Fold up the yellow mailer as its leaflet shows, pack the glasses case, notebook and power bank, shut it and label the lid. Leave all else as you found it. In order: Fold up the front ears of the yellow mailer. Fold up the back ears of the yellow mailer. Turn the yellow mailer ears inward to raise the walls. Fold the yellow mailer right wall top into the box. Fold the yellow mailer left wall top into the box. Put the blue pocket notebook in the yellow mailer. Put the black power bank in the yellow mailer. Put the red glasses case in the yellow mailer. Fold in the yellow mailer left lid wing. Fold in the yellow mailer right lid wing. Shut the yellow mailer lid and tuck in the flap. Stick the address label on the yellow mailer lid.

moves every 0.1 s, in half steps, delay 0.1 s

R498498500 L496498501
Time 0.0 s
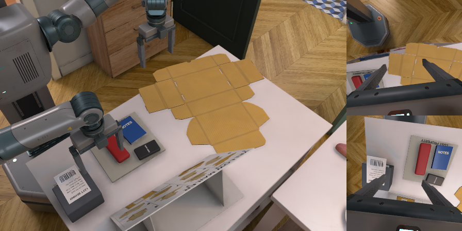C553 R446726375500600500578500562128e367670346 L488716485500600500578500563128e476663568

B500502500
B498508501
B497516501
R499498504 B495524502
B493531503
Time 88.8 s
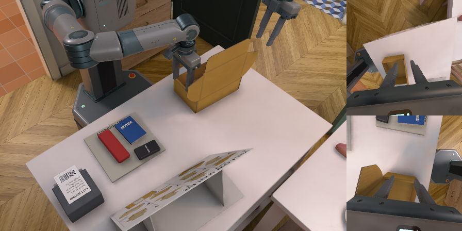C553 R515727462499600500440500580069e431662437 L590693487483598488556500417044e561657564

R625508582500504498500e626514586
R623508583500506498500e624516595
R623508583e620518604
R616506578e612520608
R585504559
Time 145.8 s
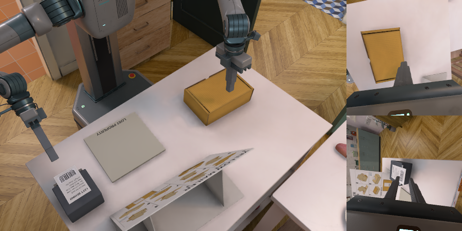C553 R407727375546564439462576552034e304701458 L557717445508599489557486419000e542660537

hold
R509522496500498500500
R519544485 L501498504
R529548473
R533536466498498500500 L501498504
R533516464
R531504464
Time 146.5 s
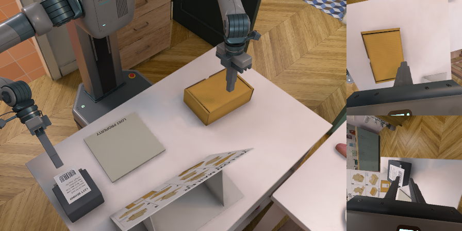C553 R410733372546565439461576552034e306698456 L557717445508599489557486419000e542660537

R524494472
R518490480
R511486487
R508482492
R505484495
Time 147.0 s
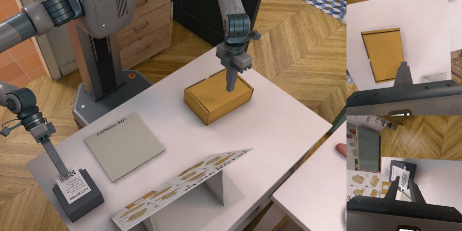C553 R415734366547564439461577551034e310693451 L557717445508599489557486419000e542660537

hold
hold
R501496504500500500480
R501496504
hold
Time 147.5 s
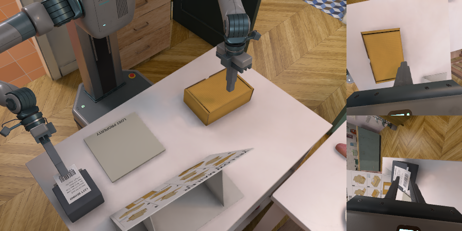C553 R416732365547564439461577551014e311692450 L557717445508599489557486419000e542660537

hold
R500496502500500500486
hold
hold
R499498504
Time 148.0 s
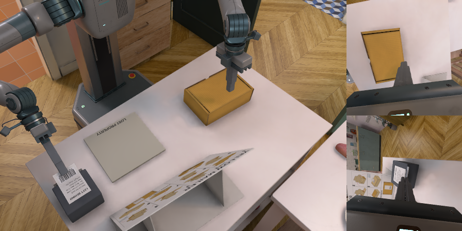C553 R416732365547564439461577551000e311692450 L557717445508599489557486419000e542660537

hold
hold
R500492502
R502484500
R507466494
R511448487
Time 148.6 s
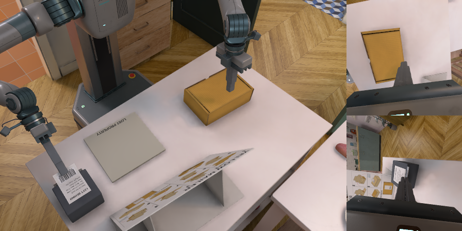C553 R416732365547564439461577551000e311692450 L557717445508599489557486419000e542660537

R518432480
R523422476
R531404491
R543394511
R567414542
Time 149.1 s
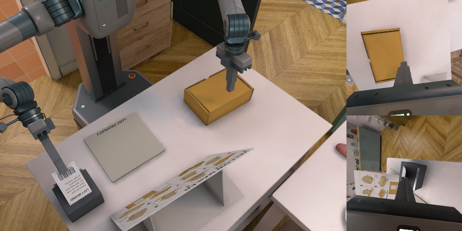C553 R419720361547565439461576551000e315687447 L557717445508599489557486419000e542660537

R592446570
R610476588
R618492596e571446461
R621496600e578438462
R619498600500502500500
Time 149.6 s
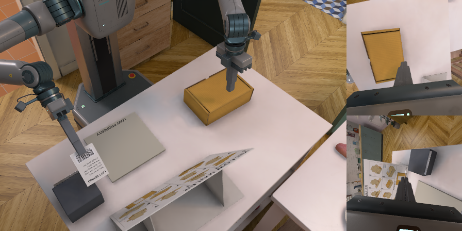C553 R436709373546564439461577551000e325679440 L557717445508599489557486419000e542660537

R619498600
R619498600
R621498602
R621498602500502500500e634436468
R621500602e641440472
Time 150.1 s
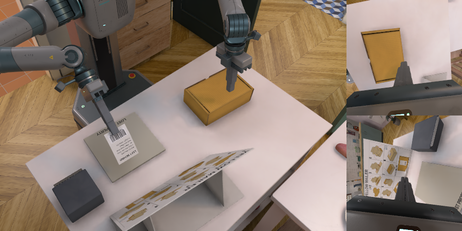C553 R462709393545564438461576552000e349664432 L557717445508599489557486419000e542660537

R621498602e649440481
R621500602e653446488
R621500602e659450497
R621500600500502498500e663456504
R621500600e665462512
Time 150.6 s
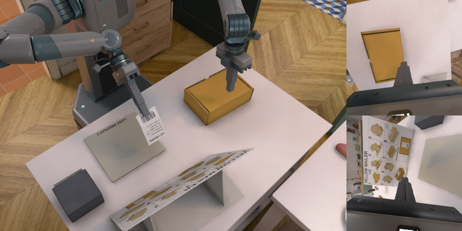C553 R483709410545564438462577552000e372655429 L557717445508599489557486419000e542660537

R619498602e665468522
R621498602e663472531
R619498602500500500500
R621498600
R621498602500502500500
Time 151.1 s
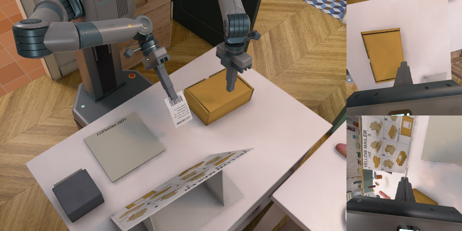C553 R507710429544564437463577552000e403647433 L557717445508599489557486419000e542659537

R619500602e651494562
R621500602e647496571
R619500600e638500577
R619498600e633506583
R614498595500502498500e623512583
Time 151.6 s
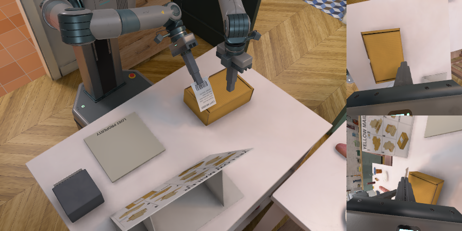C553 R533710449543564437463577553000e438645448 L557717445508599489557486419000e542660537

R582498572
R547498543
hold
R503498505
hold
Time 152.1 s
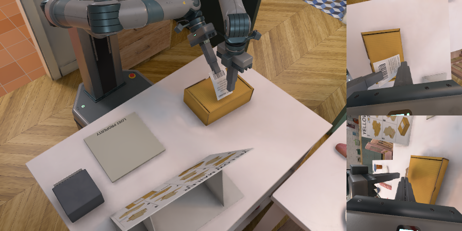C553 R546710460543564436464577553000e449646457 L557717446508599489557486419000e542660537

hold
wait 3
R498496502
hold
hold
R498516500
